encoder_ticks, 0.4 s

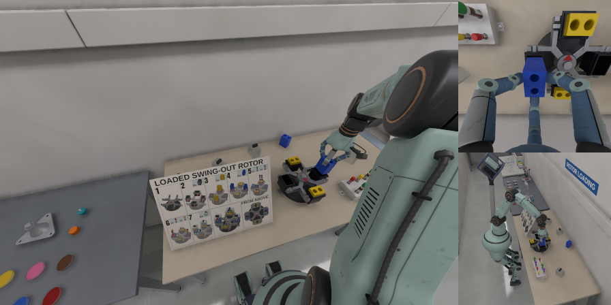R joints 44 20 97 8 56 -107, 352 -338 183, 0 0 -100, 50 86 0, 37, tips 0 -27 146, 23 13 146, -23 13 146. Torso joints 255. Base. Camera 51 188 683, 66 -18 -73, -27 -96 0
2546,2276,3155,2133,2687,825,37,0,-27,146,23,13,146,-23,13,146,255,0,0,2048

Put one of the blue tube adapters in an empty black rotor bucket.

2543,2290,3152,2128,2684,845,22,0,-21,145,16,8,143,-17,9,145,255,0,0,2048
